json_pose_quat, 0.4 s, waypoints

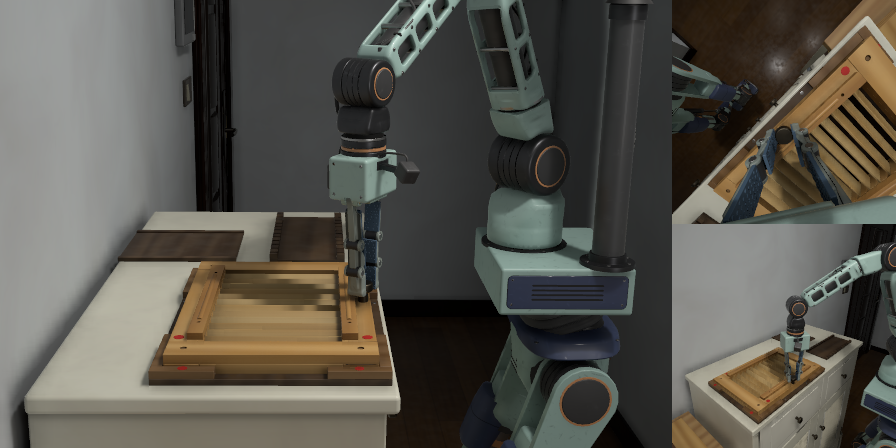R 330 322 64, -2 0 -100, 50 86 -1, 27. Base. Camera 389 1626 480, -1 -97 -25, -100 1 1
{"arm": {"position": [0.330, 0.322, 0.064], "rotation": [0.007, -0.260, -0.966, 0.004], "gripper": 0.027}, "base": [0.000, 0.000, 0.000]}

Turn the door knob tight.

{"arm": {"rotation": [0.004, -0.644, -0.765, 0.007], "gripper": 0.016}}
